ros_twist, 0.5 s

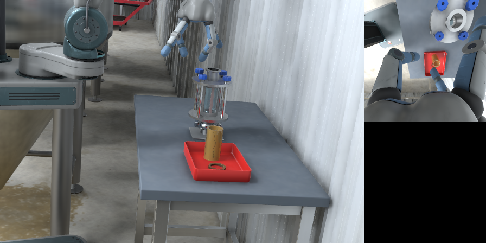R 452 -180 277, 1 0 -100, 49 -87 0, 44, tips 0 -31 157, 124 0 138, 0 32 158, -124 0 138. Camera -151 -1603 577, 36 88 -31, 93 -35 10

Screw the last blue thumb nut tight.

twist: {linear: {x: -0.119, y: -0.094, z: 0.007}, angular: {x: 0.00, y: 0.00, z: 0.00}}
gripper: {position: 0.044}
thumb: {thumb_x: 0.000, thumb_y: 0.000, thumb_z: 0.000}
index: {index_x: 0.000, index_y: 0.000, index_z: 0.000}
middle: {middle_x: 0.000, middle_y: 0.000, middle_z: 0.000}
ring: {ring_x: 0.000, ring_y: 0.000, ring_z: 0.000}
